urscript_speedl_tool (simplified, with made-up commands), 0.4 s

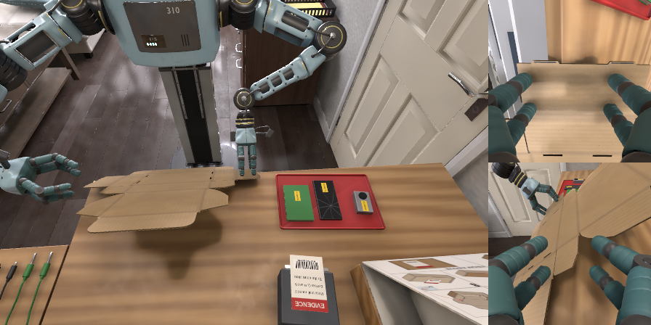R -427 508 338, 94 33 10, 9 5 -99, 43, tips 19 -30 131, 19 30 131, -19 30 131, -19 -30 131. L 10 659 483, 4 74 -67, 6 -67 -74, 76, tips 19 47 131, 19 -46 131, -19 -46 131, -19 47 131. Base. Camera 1478, 0 79 61, 100 0 0

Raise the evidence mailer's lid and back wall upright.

right: speedl(in_tool([-0.019, 0.040, 0.076, 0.23, 0.59, 1.29]), a=5)
right: rq_move(156)
right: set_thumb([0.000, 0.000, 0.000])
right: set_index([0.000, 0.000, 0.000])
right: set_middle([0.000, 0.000, 0.000])
right: set_ring([0.000, 0.000, 0.000])
left: speedl(in_tool([0.001, -0.003, -0.001, -0.28, -0.01, 0.00]), a=5)
left: rq_move(122)
left: set_thumb([0.000, -0.016, -0.001])
left: set_index([0.000, 0.025, 0.001])
left: set_middle([0.000, 0.023, -0.002])
left: set_ring([0.000, -0.027, -0.001])
set_base([0.000, 0.000, 0.000])
